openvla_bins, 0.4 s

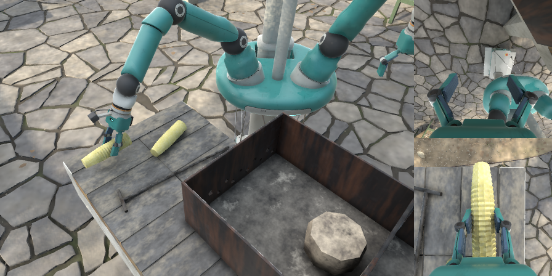R -330 34 1102, -35 86 37, -69 -51 52, 41. L 565 -185 953, 1 71 70, -100 -5 6, 96. Camera 864, -1 -71 -70

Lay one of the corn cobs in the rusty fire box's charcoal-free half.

155 120 102 128 128 128 102 128 128 128 128 128 128 255
